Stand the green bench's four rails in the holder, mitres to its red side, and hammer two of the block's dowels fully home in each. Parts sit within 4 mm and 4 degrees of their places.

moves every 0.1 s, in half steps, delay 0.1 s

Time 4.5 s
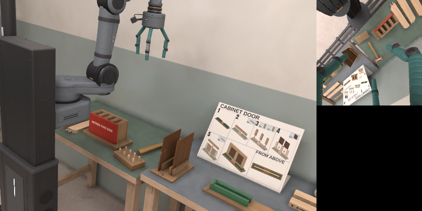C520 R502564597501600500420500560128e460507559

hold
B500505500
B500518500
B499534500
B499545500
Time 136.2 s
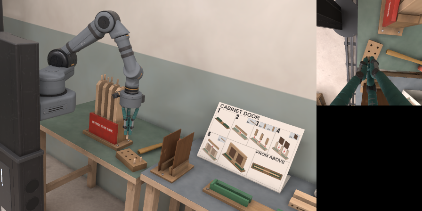C520 R486649577501600499480501598008e452528585

R458414540500494502500
R460414540500494502500
R460414542502492502500
R460416540502492502500
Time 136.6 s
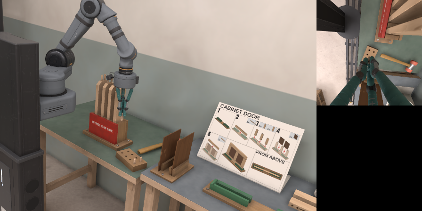C520 R477630586502600499476501597008e434516592

R460416540500494502500
R460414540500494504500
R462414542500494502500
R464424545500494502500
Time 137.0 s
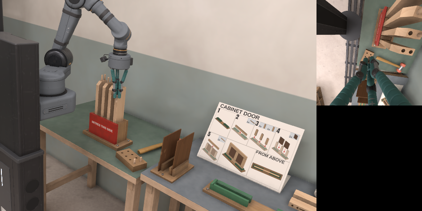C520 R468611595502600499470501596008e416509596

R468436553500494502500
R479458567500492502500
R489478578500490502500
R497500586502490502500
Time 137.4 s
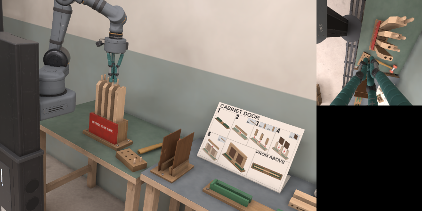C520 R461597606502600499466501594008e405508598

R501512584502492502500
R503512564502494500500
R502508542
R501504520
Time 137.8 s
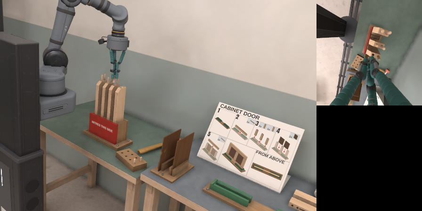C520 R461598623500600499460501592008e409509602

hold
R502500500
hold
hold
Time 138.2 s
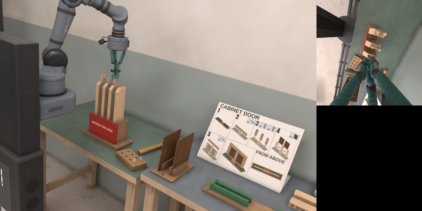C520 R461599626501600500459500591008e409509603

R500502500
R502506500
R502512498502502500500
R502516498502504498500
R500518498
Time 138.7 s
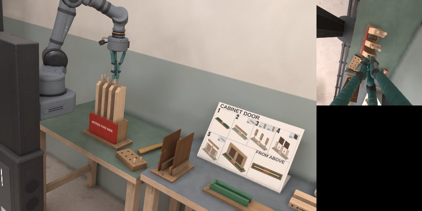C520 R462600626501600500460500592008e410509603

R500516500
R500514500
R500512500
R500510500
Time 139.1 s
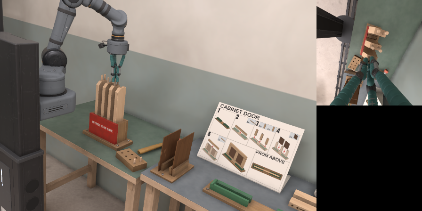C520 R462604626502600501461500592008e410509603

R500510500
hold
hold
R502510500500500502514
R502514500
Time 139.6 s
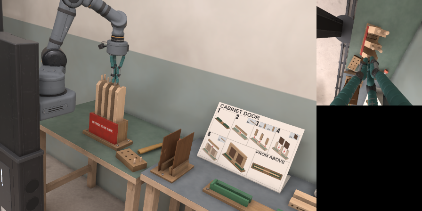C520 R462604626502600501461500592008e410510603

R504514500
R504502498
R504474496
R508444492500502500500
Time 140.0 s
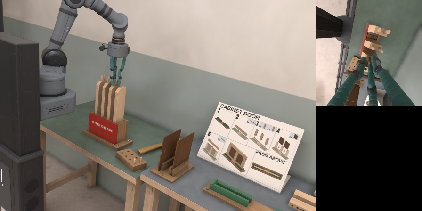C520 R462607625501600501461500592022e412510604

R521428475500504500500
R532432459500506500500
R540462450500506500500
R542502448498506502500
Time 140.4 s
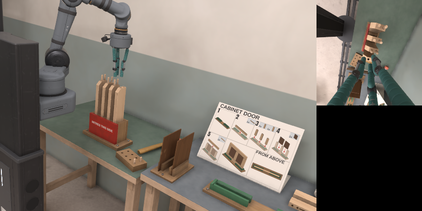C520 R466593620502600501464500593022e410508601

R540544448498506502500e540512498
R540574448500506500500
R538586448500506498500
R540590446498506498500
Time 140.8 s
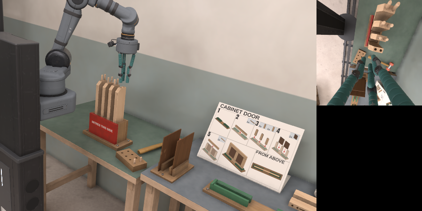C520 R475600609501600501468499595022e419510600

R540590448498506500500
R540588450500506498500
R540588448500506498500
R538586448500506498500
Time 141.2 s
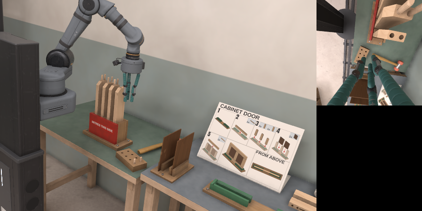C520 R484620597500600500472500596022e434515597

R540588448500506498500
R540588448498506498500e567552471
R540590448498506498500e567560469
R540588448500506498500e563560465
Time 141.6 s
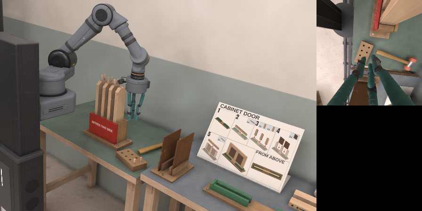C520 R492639586500600500476500597022e450525591

R540588448500506498500
R540590448500506498500
R540584452498506496500
R536578455498506496500
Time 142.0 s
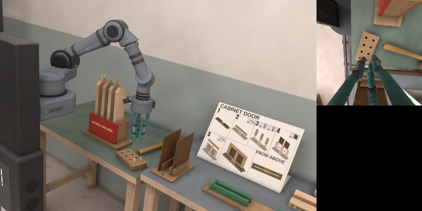C520 R501659575499600500481500598022e465540583

R527558467500504498500
R517536479500502498500
R510516492
hold
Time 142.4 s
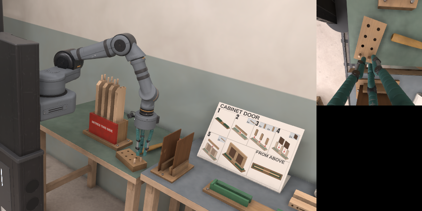C520 R507672567500600500484500599022e474551577

R500500500
hold
hold
hold
